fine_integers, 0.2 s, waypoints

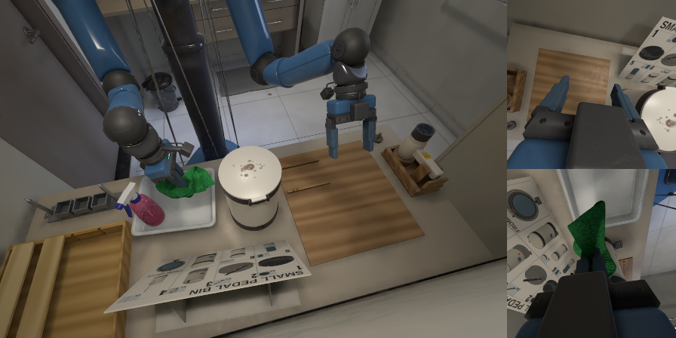R 544 29 1028, 0 19 -98, -100 -1 0, 10. L 562 474 1112, 57 7 -82, 11 -99 0, 80. Base. Camera 891 220 1560, -56 2 -83, 10 99 -5
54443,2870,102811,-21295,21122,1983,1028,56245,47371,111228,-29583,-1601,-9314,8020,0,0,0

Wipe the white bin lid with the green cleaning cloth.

56514,5168,107056,-20959,20782,2581,509,56246,47369,111217,-29585,-1602,-9313,8020,-6,13,2
